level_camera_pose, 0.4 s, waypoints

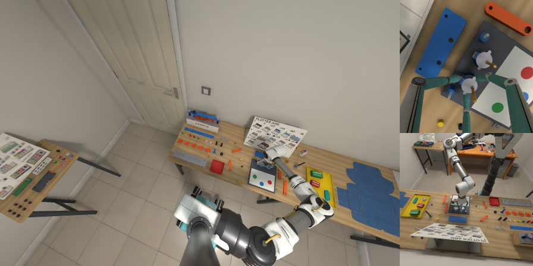R 537 1150 348, 1 100 0, -33 0 -95, 33, tips 0 -21 198, 20 13 199, -20 12 199. Base. Camera 1995, 0 87 50, 100 1 0
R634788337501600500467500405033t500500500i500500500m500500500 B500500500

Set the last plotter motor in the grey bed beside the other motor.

R634790337501600500467500405019t500515495i471488489m529488489
